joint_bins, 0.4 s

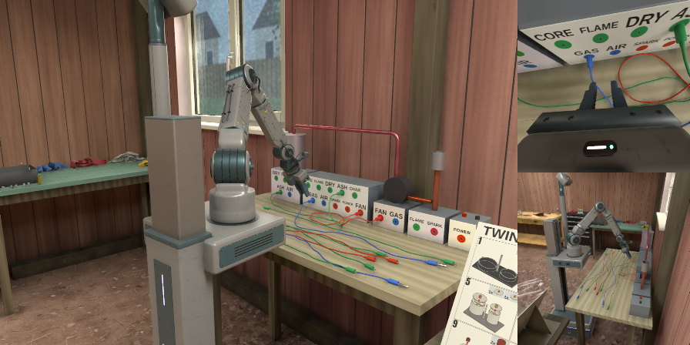R joints -41 41 -28 116 39 1 -5, 600 125 94, 50 -10 -86, -19 -98 0, 26. Torso joints 569. Base. Camera -765 -890 522, 71 67 -19, 68 -73 -2

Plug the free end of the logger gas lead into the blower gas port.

120 99 103 169 129 122 133 60 128 128 128 128
